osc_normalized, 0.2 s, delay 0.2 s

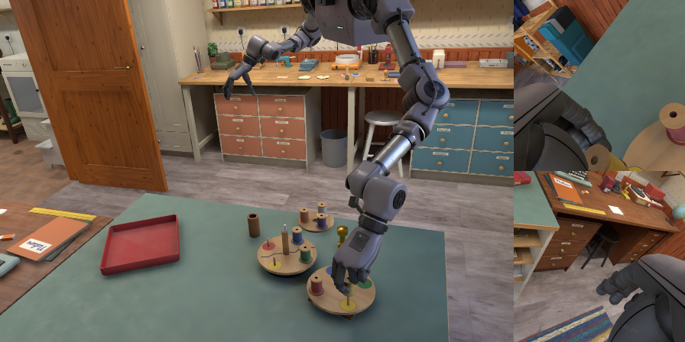R 350 -360 276, 0 0 -100, 100 0 0, 96, tips 15 -12 123, 26 105 124, 5 106 125, -16 106 122, -40 102 103. L 391 690 101, -1 0 -100, -93 -37 1, 21, tips 15 -28 124, 22 -65 126, 5 -64 125, -12 -43 56, -28 -40 50. Base. Camera 747 1323 763, -22 -86 -45, -95 29 -9

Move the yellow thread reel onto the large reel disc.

[0.000, 0.000, 0.000, 0.000, 0.000, 0.000, -1.00, 0.000, 0.000, 0.000, 0.000, 0.000, 0.000, 0.000, 0.000, 0.000, 0.000, 0.000, 0.000, 0.000, 0.000, 0.000, 0.001, -0.004, -0.054, -0.005, -0.012, 0.013, 0.86, 0.000, 0.000, 0.000, 0.000, 0.000, 0.000, 0.000, 0.000, 0.000, 0.000, 0.000, 0.000, 0.000, 0.000, 0.000, 0.000, 0.000, 0.000]
